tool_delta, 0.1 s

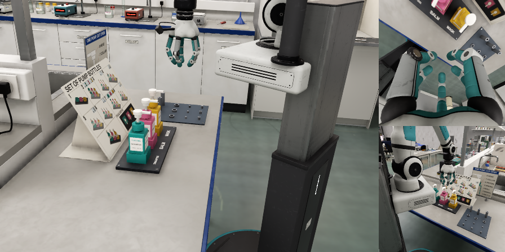R -9 318 1258, 0 100 0, 42 0 91, 44, tips 0 -30 147, 29 -9 146, 18 24 146, -17 24 147, -29 -10 147. Base. Camera 633, 2 42 91, 100 -4 0

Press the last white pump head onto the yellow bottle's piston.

done
